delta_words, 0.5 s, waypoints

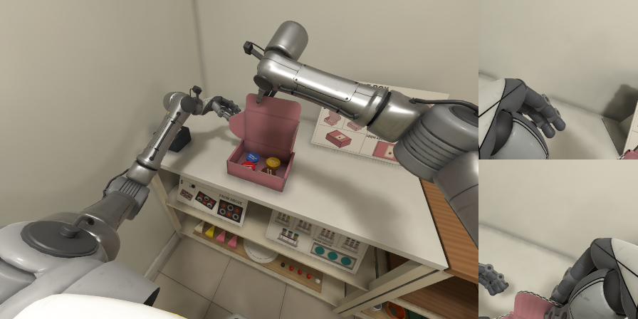R 73 292 617, -31 94 14, 40 0 91, 0, tips 17 42 134, 21 55 135, 6 56 134, -11 56 131. L -17 394 681, 85 50 -15, -17 0 -99, 50, tips 13 -19 134, 25 -85 135, 6 -85 136, -11 -85 131. Base. Head 25 43. Camera 1430, 0 69 73, 100 0 0

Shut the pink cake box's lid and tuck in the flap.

R right 1 down 7 away 1 tipaway 0t502530486i501483492m500493497r500495498 L right 34 near 42 tipaway 0 close 3t500499500i500502500m500502500r500505500 B500500500 E499500
